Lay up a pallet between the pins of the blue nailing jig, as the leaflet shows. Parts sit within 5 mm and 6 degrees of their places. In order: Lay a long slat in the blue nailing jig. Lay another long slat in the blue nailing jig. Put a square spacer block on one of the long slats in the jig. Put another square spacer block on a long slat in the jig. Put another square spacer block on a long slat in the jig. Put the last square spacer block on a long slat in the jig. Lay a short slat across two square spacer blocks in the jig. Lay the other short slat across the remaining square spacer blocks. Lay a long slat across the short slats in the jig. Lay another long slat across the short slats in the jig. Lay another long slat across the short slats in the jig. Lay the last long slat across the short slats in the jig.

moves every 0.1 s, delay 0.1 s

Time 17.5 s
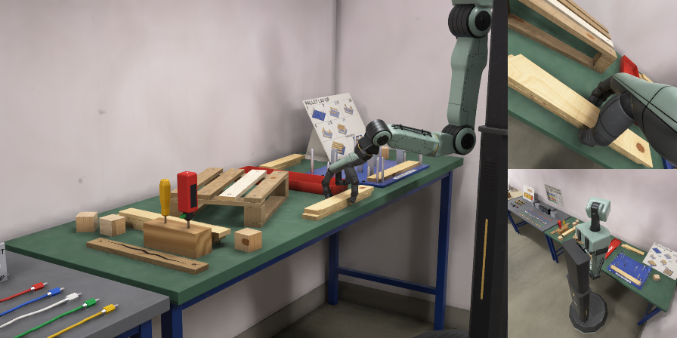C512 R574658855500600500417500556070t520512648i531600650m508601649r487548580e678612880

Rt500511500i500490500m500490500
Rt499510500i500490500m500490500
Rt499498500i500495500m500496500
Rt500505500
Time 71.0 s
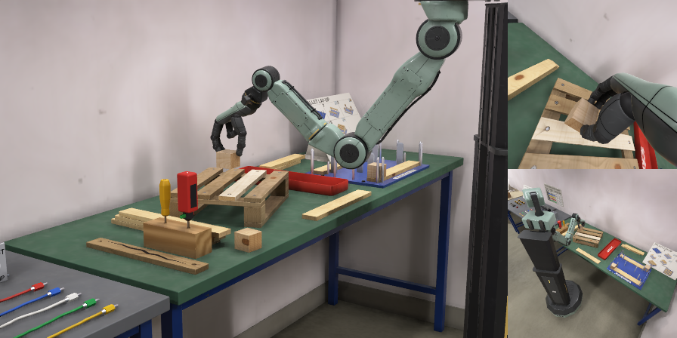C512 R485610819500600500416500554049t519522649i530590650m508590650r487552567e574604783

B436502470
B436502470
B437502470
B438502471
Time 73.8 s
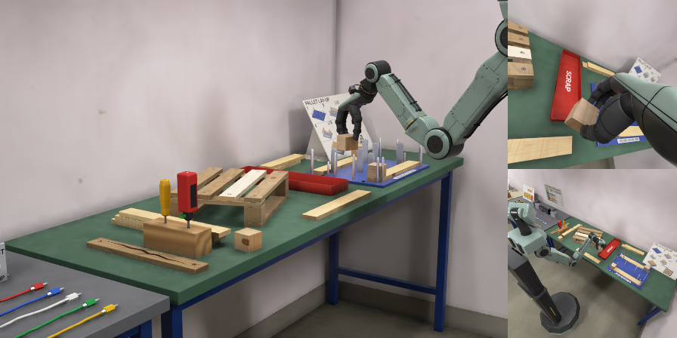C512 R584609894500600500453500588049t519522649i530590650m508590650r487552567e649604816

B561496441
B563496439
B564496439
B564496440
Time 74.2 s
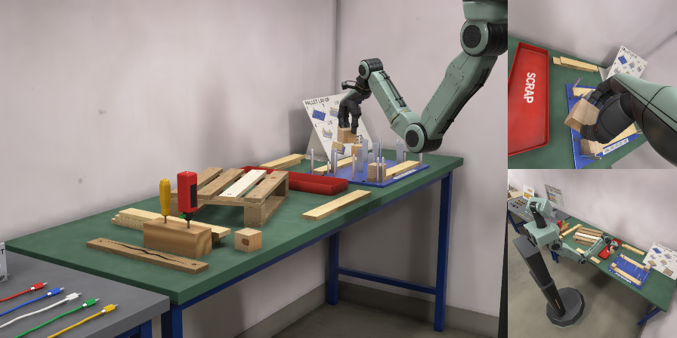C512 R589609931500600500470500596049t519522649i530590650m508590650r487552567e639604841

B564496439
B563496441
B562496442
B559496444
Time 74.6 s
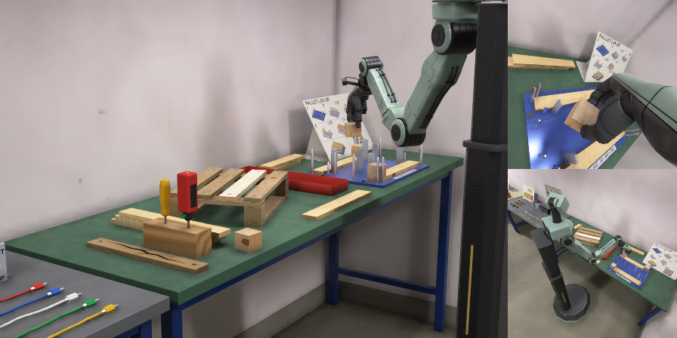C512 R600610967500600500489500599049t519522649i530590650m508590650r487552567e632604869

B556497447
B553497451
B549497454
B545498458
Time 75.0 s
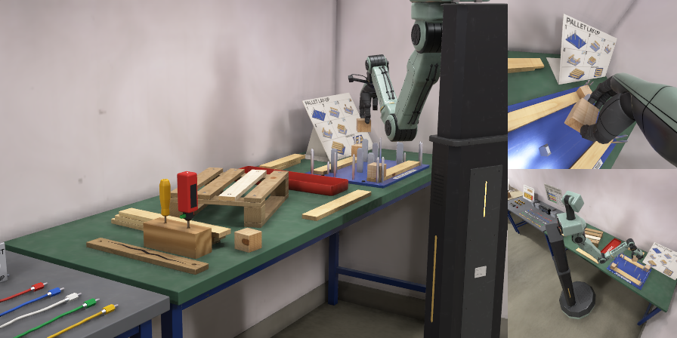C512 R616610996500600500505500600049t519522649i530590650m508590650r487552567e631604895

B540498464
B534498468
R500499498 B528499473
B523499480
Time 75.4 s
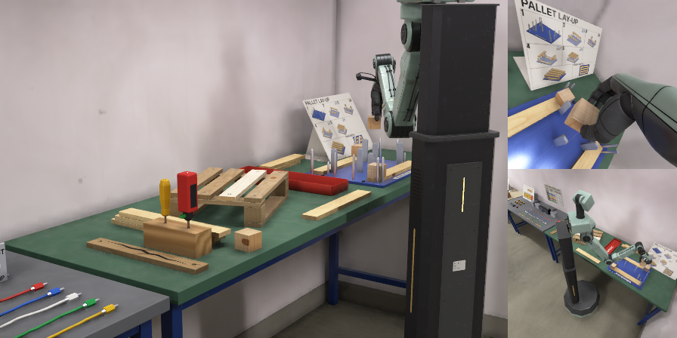C512 R628610999500600500516500599049t519522649i530590650m508590650r487552567e633604913

B516499485
R498499499 B509499491
hold
R500498498
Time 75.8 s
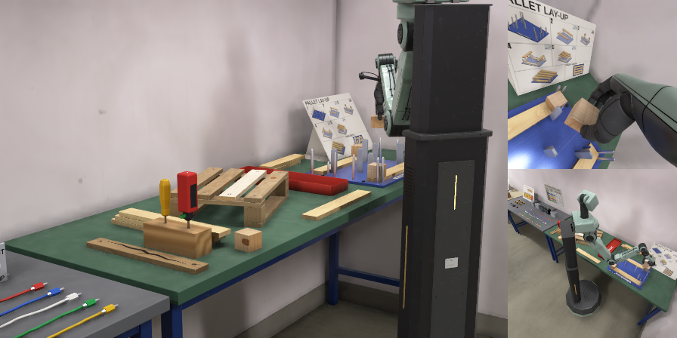C512 R632610999500600500520500598049t519522649i530590650m508590650r487552567e633604920

hold
hold
hold
hold
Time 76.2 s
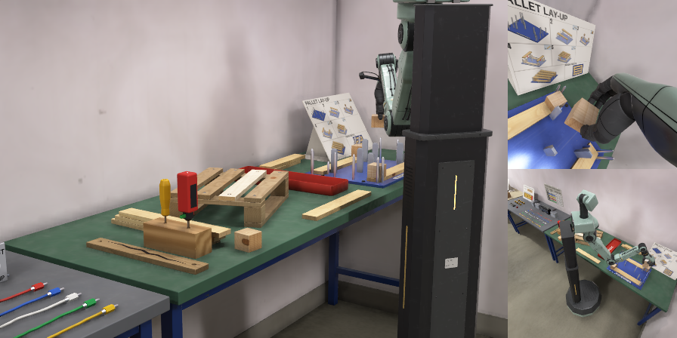C512 R633610999500600500520500598049t519522649i530590650m508590650r487552567e634604920

hold
hold
hold
hold
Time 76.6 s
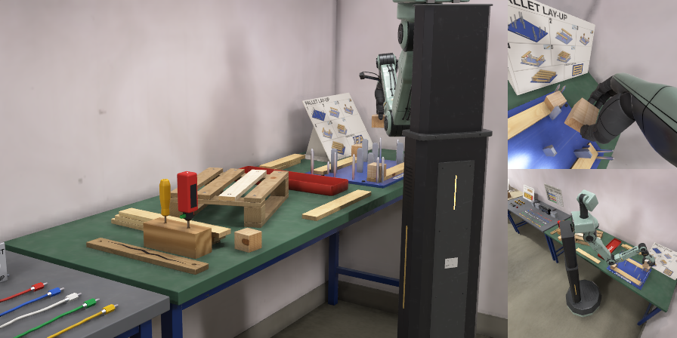C512 R633609999500600500520500598049t519522649i530590650m508590650r487552567e634604920

R489501493500495500500
R477502484500489500500
R468503477500485500500
R463504473500483500500
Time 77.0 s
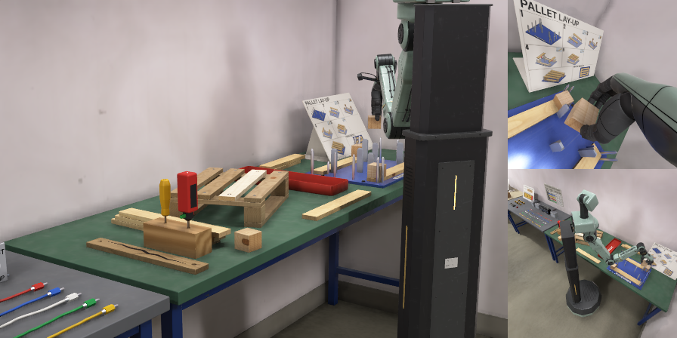C512 R627610999500600501509499600049t519522649i530590650m508590650r487552567e633606918

R461504473500482500500
R461504473499482500500
R461505473499482501500
R460505473499481501500
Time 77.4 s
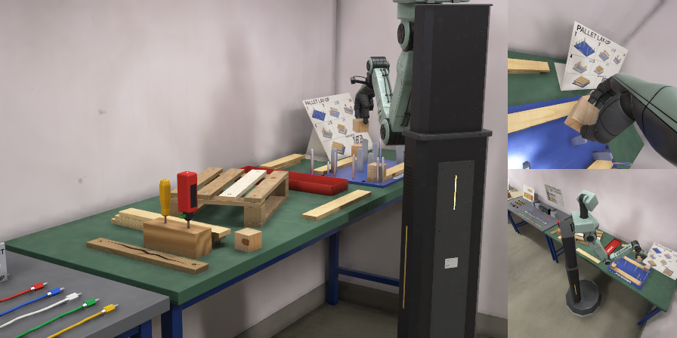C512 R612612999501600501486499599049t519522649i530590650m508590650r487552567e629610910

R461504472499481501500
R461505472499482501500
R461505473499482501500
R461505473499481500500t501528494m500488497
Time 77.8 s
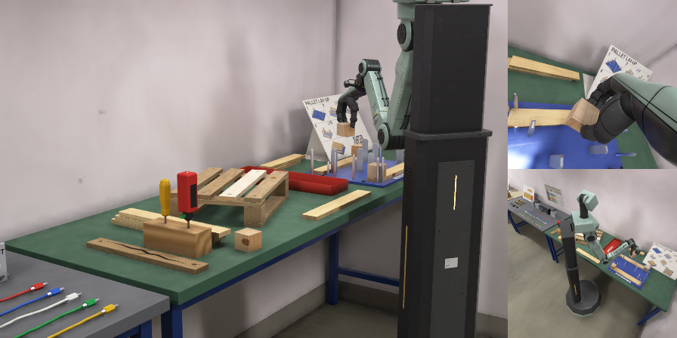C512 R593614991500600501456500590049t519522649i530590650m508590650r487552567e626613903

R460504473500481500500
R460504473499482501500
R461504473499482501500
R462504473499482501500
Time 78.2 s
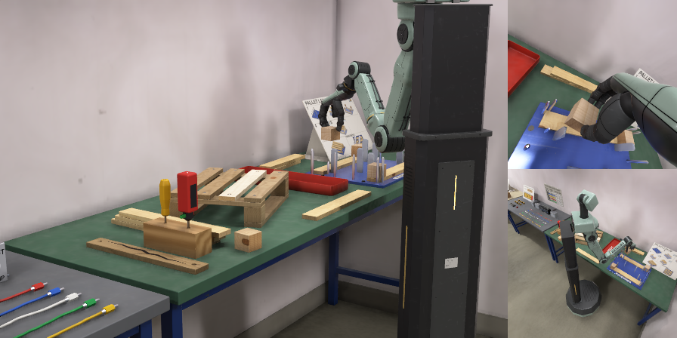C512 R575616978501600501432500574049t518522649i530590650m508590650r487552567e622615899

R465504476499484501500
R471504480500486501500
R480502487500490501500
R489501492499495500500
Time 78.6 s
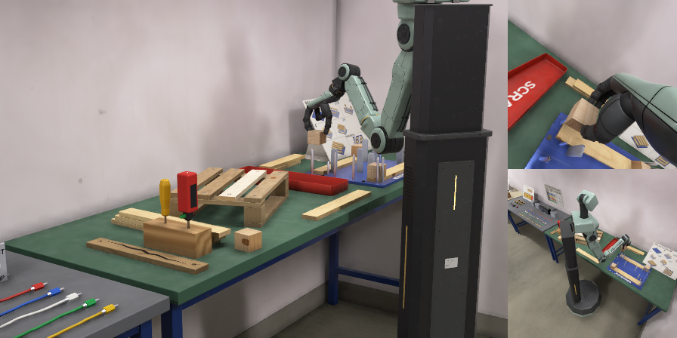C512 R561618968500600501417500556049t518522649i531590650m508590650r487552567e619615896

R495500496499498500500
R498500498500499501500
R499500500500499501500
hold
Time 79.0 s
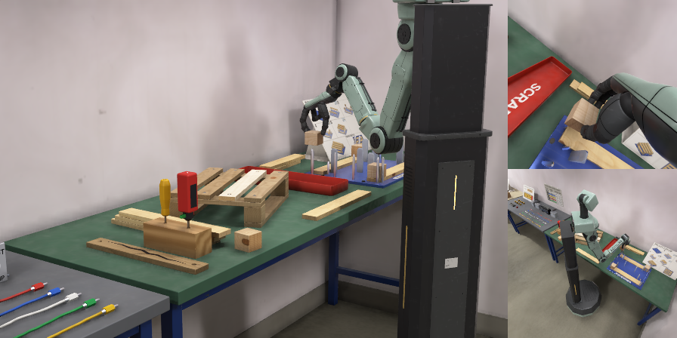C512 R559618967500600501415500553049t518522649i531590650m508590650r487552567e618615896

hold
hold
R507501504500501500500
R514503508500503500500t503528494
R516504510500503500500
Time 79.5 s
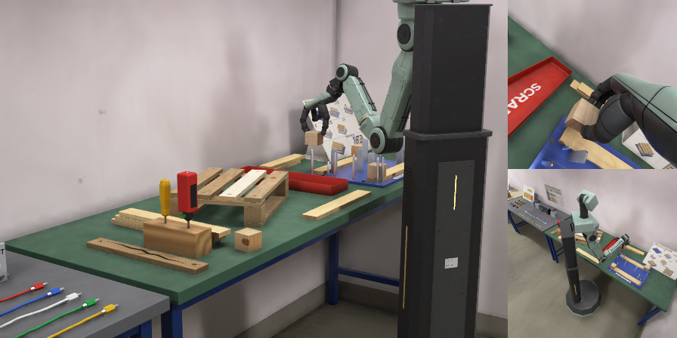C512 R560618967500600500415500553049t518522649i531590650m508590650r487552567e618615896

R515503510500503500500
R511502507
R506501503500501499500
R502501501
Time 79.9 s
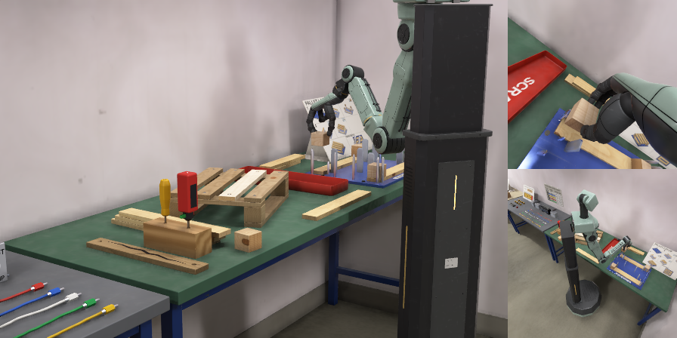C512 R566620972500600500418500557049t519522649i531590650m508590650r487552567e621616896

R501500501
hold
R501500500
hold
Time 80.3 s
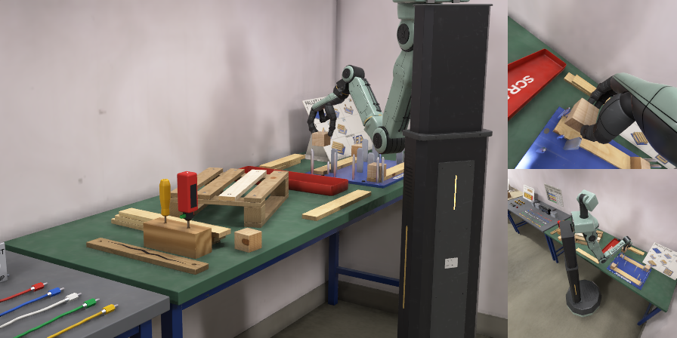C512 R567620972500600500418500557049t519522649i531590650m508590650r487552567e621616896

hold
hold
R500508500500501500500
R500517500
R500524500
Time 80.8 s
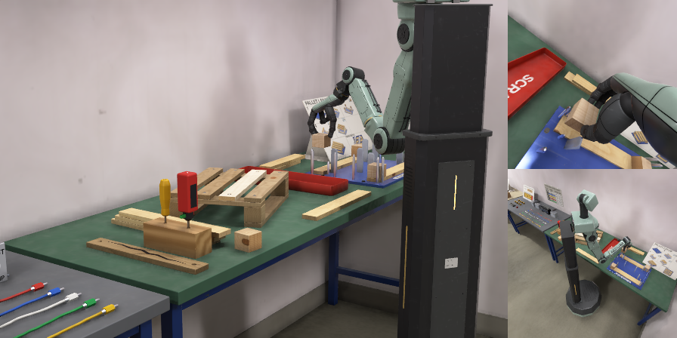C512 R567623972501600500418500558049t519522649i531590650m508590650r487552567e621616895

R500528500
R501531500
R501530500t504528494
R500528499
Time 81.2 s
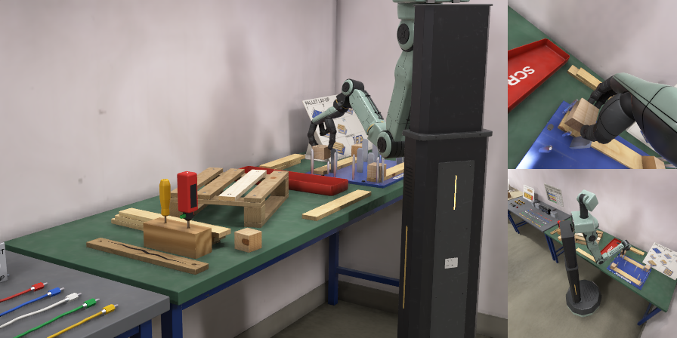C512 R567635972501600500418501558049t519522649i531590650m508590650r487552567e624618890

R500524500
R500517500
R500510500
R500505500
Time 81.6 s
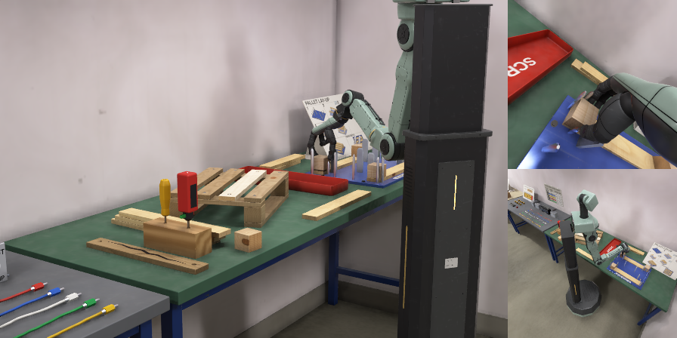C512 R567644972501600500418501558049t520522649i531590650m508590650r487552567e625619885

hold
R500501499
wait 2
R500502500t502521496i499489499m500490498
Rt501507499i500496499m500497499
Rt500499500i500501500m500501500
R500502500500500500500
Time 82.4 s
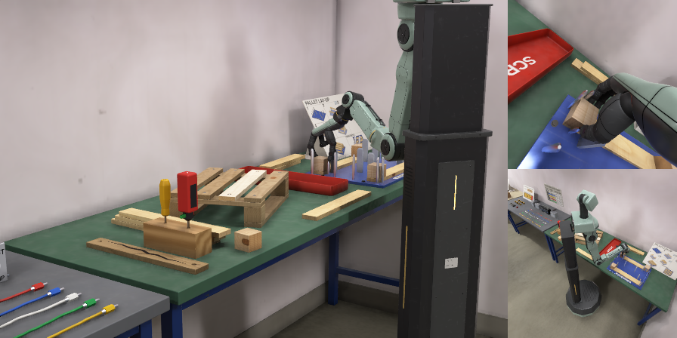C512 R567646972500600500418500558049t520521649i531590650m508590650r487552567e626620885

Ri500501500m500501500
Rt500499500i500501500m500501500
Rt500498500i500503500m500503500
Rt500493500i500506500m500506500r500498503
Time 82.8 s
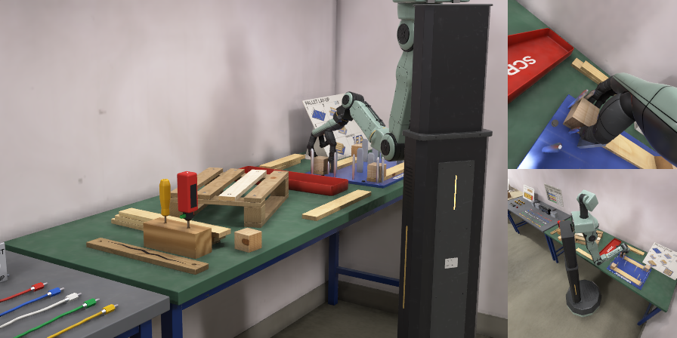C512 R567646972500600500418500558054t520519649i531592650m508592650r487552567e626620885

Rt500491500i500509500m500508500r500497507
Rt500494500i500506500r500497508
Rt500498500r500499507
Rr500499505
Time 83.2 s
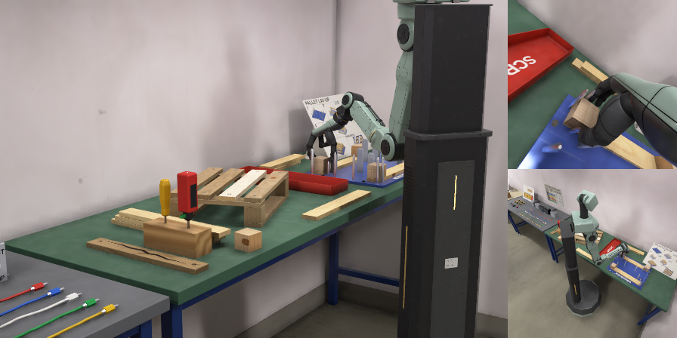C512 R567646972500600500418500558070t519511649i531600650m508600650r487549574e626620885

R500497500
R500483500r500500502
R499468499501500501500
R497456496503499502500
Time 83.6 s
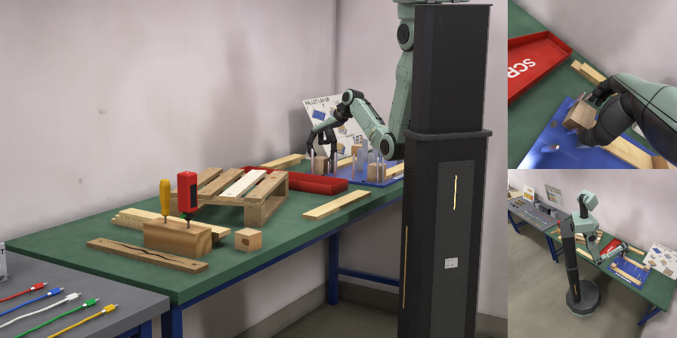C512 R567641972500600501418500558070t519511649i531601650m508601650r487548579e625620885

R493450489504498503500
R482447475505495503500
R471447462505492504500
R464448455505490504500
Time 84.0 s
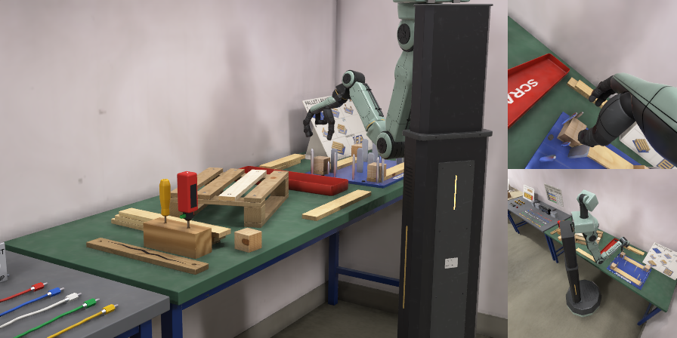C512 R562619964495600508416491553070t519511649i531601650m508601650r487549580e623619888

R461449452505489504500
R461450450504488505500
R461452448502487506500
R460456446501487505500
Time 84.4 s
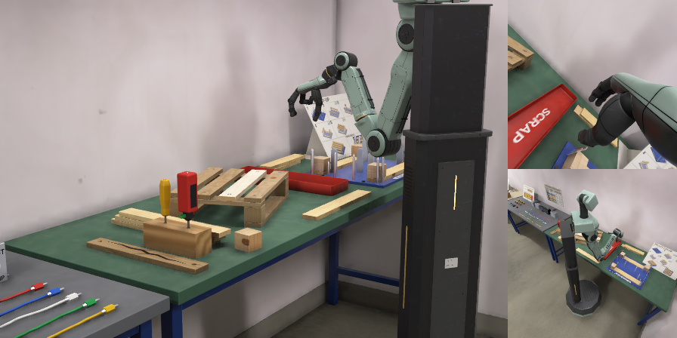C512 R545597943486598514409482537070t519511649i531601650m508601650r487549580e614617889

R460460443501487505500
R459465439501486505500
R459472437500485504500
R460480434499485503500
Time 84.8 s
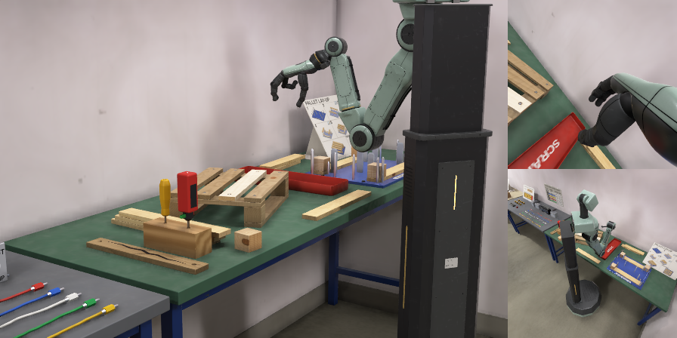C512 R528580918477596514405475518070t519511649i531601650m508601650r487549580e599612890

R461486431499484503500
R463492428499484502500
R466496427498484501500
R470499425498484501500
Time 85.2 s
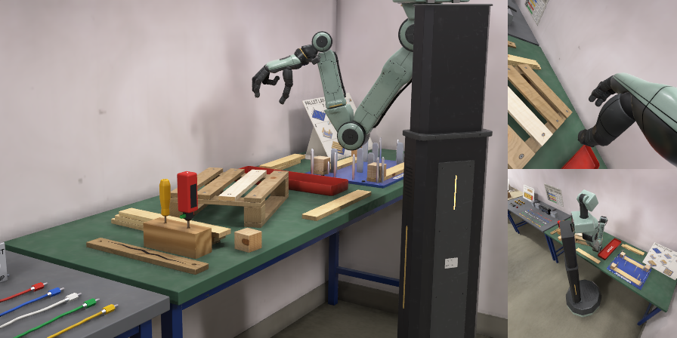C512 R512575887472596507404473497070t519511649i531601650m508601650r487549580e586608880

R473500424498485501500
R477502423498485500500
R480504421498485500500
R483508420499485499500
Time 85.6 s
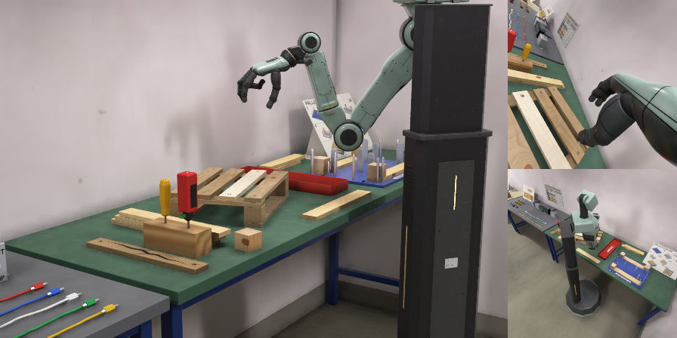C512 R501575853472596499407473476070t519511649i531601650m508601650r487549580e580606866

R486512421499486498500
R489518422499487498500
R492523423499487498500
R494528424499487497500
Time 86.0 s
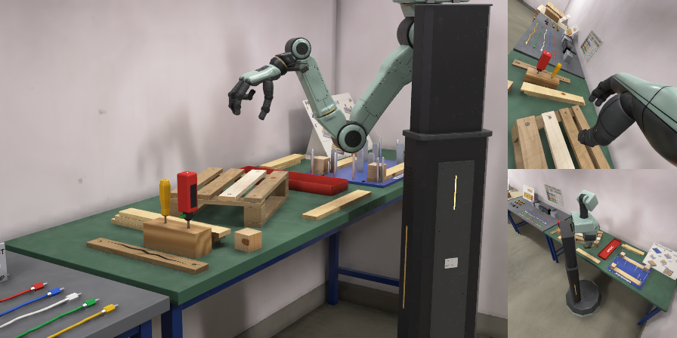C512 R496580823476597495412476460070t519511649i531601650m508601650r487549580e579605851

R496531425500488496500
R498535425501489496500
R499537427501490496500
R500540428501490496500
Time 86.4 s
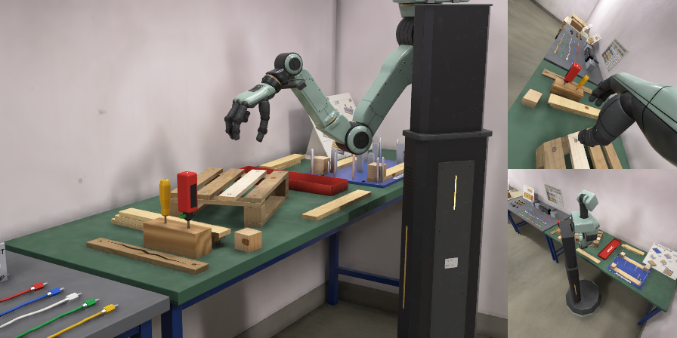C512 R495596786485599493420484443070t519511649i531601650m508601650r487549580e581604839

R501541429501490497500
R501541433502491497500
R501539438502492497500
R502537444502492497500
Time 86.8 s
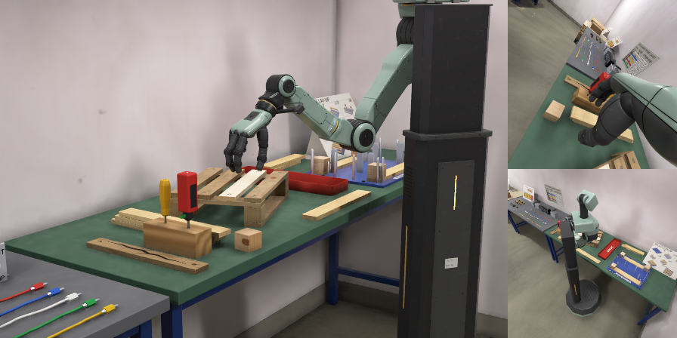C512 R496611760492600495427490433070t519511649i531601650m508601650r487549580e582600827

R502536449502493497500
R501536460502495497500
R500538478501497497500
R500534492500499498500
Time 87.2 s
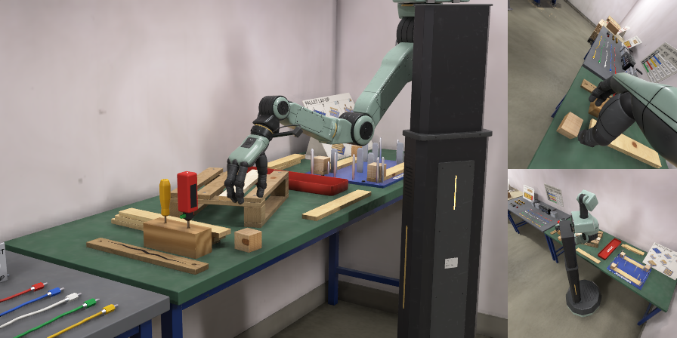C512 R497629737499600500434499425070t519511649i531601650m508601650r487549580e579593816

R500524499500500500500
R501513500
R501507500
R500504500
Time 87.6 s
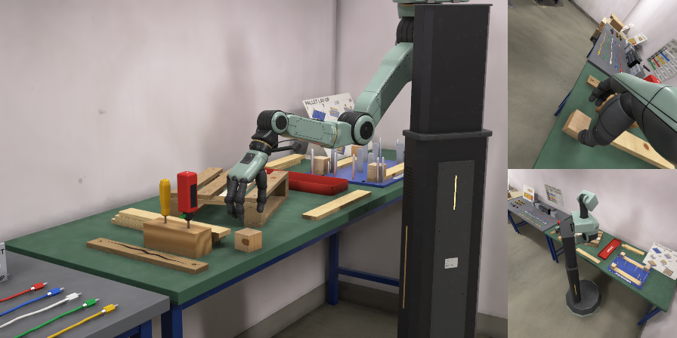C512 R497638736500600500434500425070t519511649i531601650m508601650r487549580e579593816

hold
R500501500
hold
hold
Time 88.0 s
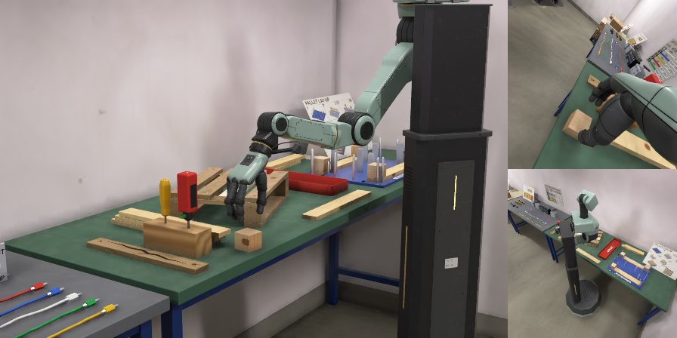C512 R497639736500600500434500425070t519511649i531601650m508601650r487549580e579593816

R499510502
R498521503500499500500
R498526503
R498525502
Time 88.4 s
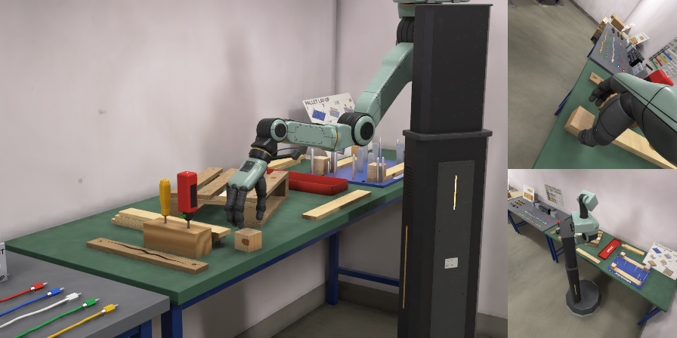C512 R496644737500600500435500424070t519511649i531601650m508601650r487549580e579593816

R499520501
R500514500
hold
R501502500
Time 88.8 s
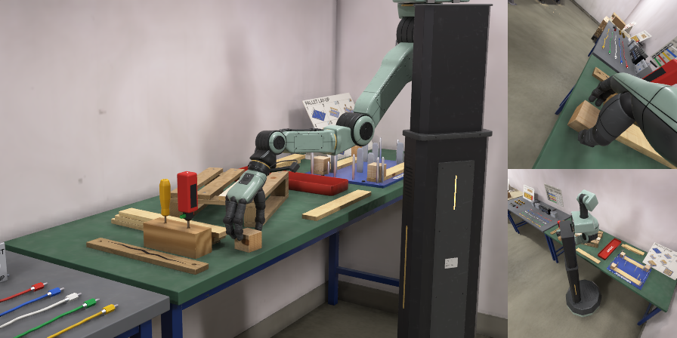C512 R496652737500600500435500424070t519511649i531601650m508601650r487549580e579593817

hold
hold
Rt500502500i500498500m500498500
Rt500505500i500495500m500495500
Rt500509500i500491500m500492500
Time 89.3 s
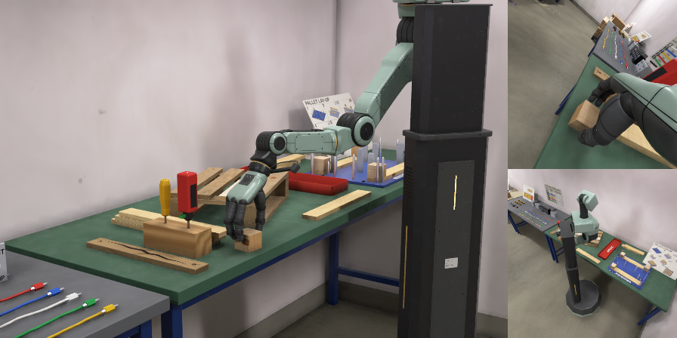C512 R496653737500600500435500424068t519512649i531600650m508600650r487549580e579594817

Rt500510500i500490500m500490500
Rt500500499i500499500m500499500
Rt500509499i500496500m500496499r500500499
Rt502524495i499489498m499489497r500500496
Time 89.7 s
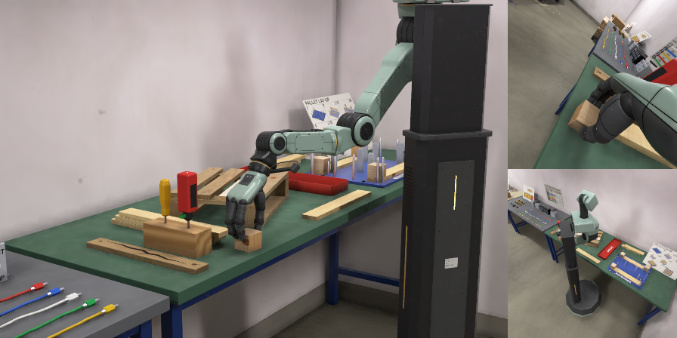C512 R496653737500600500435500424055t520519648i531592650m508593650r487549580e580594817

Rt503538490i498480496m499481494
R500497500t503538489i498480495m499481494r500500496
R500485500t503539489i498478495m499480494r500500497
R499471502r500500497
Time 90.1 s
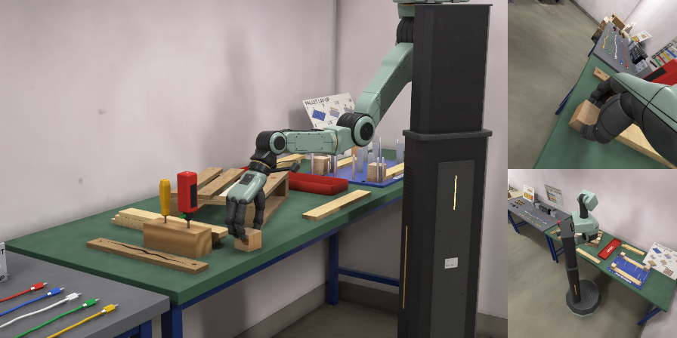C512 R496652737500600500435500424049t519523648i530590650m508590649r487549575e580594817

R497461513500501500500i498479496r500501497
R493458527500503500500t504537490i499481496m500482495r500501497
R489466543500504500500t503534491i499483497m500484496r500501497
R485476555500505499500t503531492i499485497m500486496r500501497
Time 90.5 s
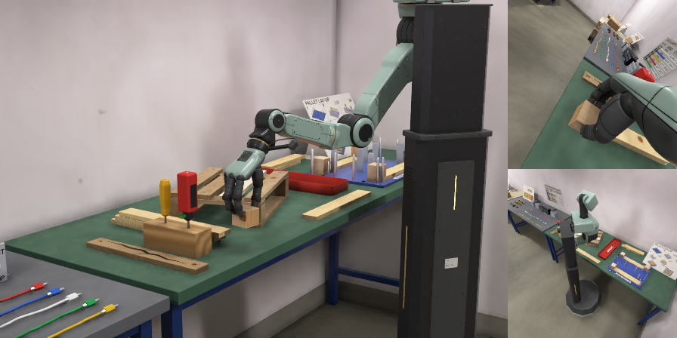C512 R493635745499600499433499426049t519522648i531590650m508590649r487550571e579595820

R484482561500506499500t502528493i499486497m500487496
R483483562501507499500t502526495i499487498m500488497r500501498
R484484561501507499500t502525495r500501499
R484484561501506499500i498488498
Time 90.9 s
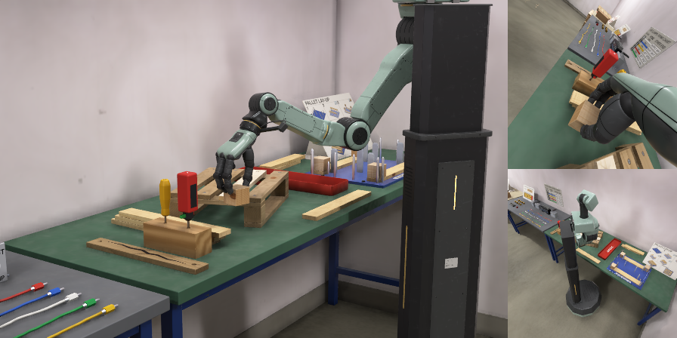C512 R487628768499600499427499432049t519522648i531590650m509590650r487551568e578599831

R484485562501506500500t502524495m499489497
R484486563500507500500t502525495
R487487563500507499500t503527494i499487497m499487496
R489488563501506499500t503529493i499486497m500486496
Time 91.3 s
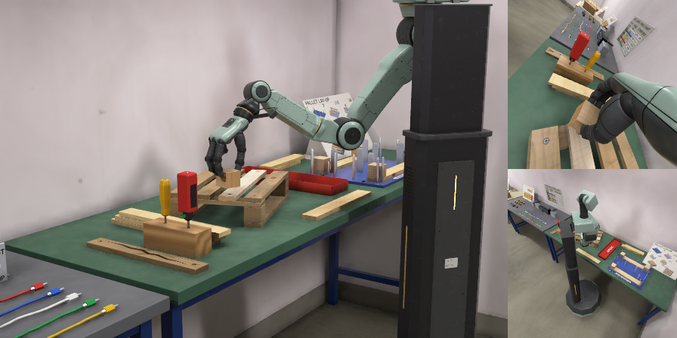C512 R479620798499600499420498440049t519522648i530590650m508590650r487551568e575601842

R492489563501506500500t503530493i499485497
R494490564501507500500t503531492m500486496
R497491565501507499500t503532492
R500493565501507499500t503531492
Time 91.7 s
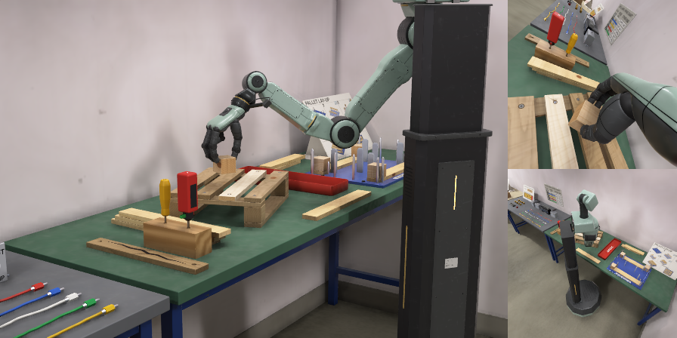C512 R475616826499600499414499449049t519522648i531590650m509590650r487551568e574602853

R503494565500507500500
R505495564500507500500
R508497564501507500500
R510498563501507499500t503530493
